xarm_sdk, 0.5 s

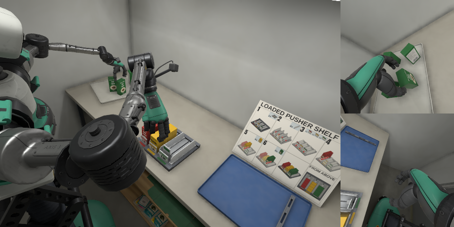R 404 -219 334, 5 16 -99, -5 -99 -16, 51, tips 15 14 124, 24 80 126, 6 80 125, -10 40 66, -22 39 60. L 533 571 136, 0 -1 -100, -88 -47 1, 68, tips 15 -5 124, 24 -88 125, 6 -89 125, -10 -40 66, -22 -39 60. Base. Camera 167 -651 772, 44 67 -60, 86 -51 6
right.set_servo_cartesian([404.1, -219.3, 333.5, -170.7, -2.3, -3.5])
right.set_gripper_position(454)
right.move_thumb(15.0, 13.6, 124.4)
right.move_index(23.6, 79.9, 125.5)
right.move_middle(6.1, 79.8, 125.3)
right.move_ring(-9.7, 40.1, 65.7)
right.move_little(-21.5, 39.1, 59.8)
left.set_servo_cartesian([533.2, 571.1, 135.8, 179.7, -0.2, -62.1])
left.set_gripper_position(605)
left.move_thumb(15.3, -5.2, 124.2)
left.move_index(23.8, -88.4, 125.3)
left.move_middle(6.4, -88.6, 125.1)
left.move_ring(-10.2, -40.3, 65.9)
left.move_little(-21.6, -38.8, 59.6)
base.move(0.0, 0.0, 0.0)

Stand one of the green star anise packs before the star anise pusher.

right.set_servo_cartesian([404.5, -219.4, 333.3, -170.7, -2.3, -3.5])
right.set_gripper_position(452)
right.move_thumb(15.0, 13.2, 124.4)
right.move_index(23.6, 80.4, 125.5)
right.move_middle(6.1, 80.4, 125.3)
right.move_ring(-9.7, 40.1, 65.5)
right.move_little(-21.2, 39.2, 59.3)
left.set_servo_cartesian([534.5, 570.7, 97.6, 179.6, -0.1, -62.1])
left.set_gripper_position(607)
left.move_thumb(15.4, -4.9, 124.2)
left.move_index(23.7, -88.6, 125.3)
left.move_middle(6.3, -88.8, 125.1)
left.move_ring(-10.3, -40.4, 66.0)
left.move_little(-20.6, -39.1, 59.9)
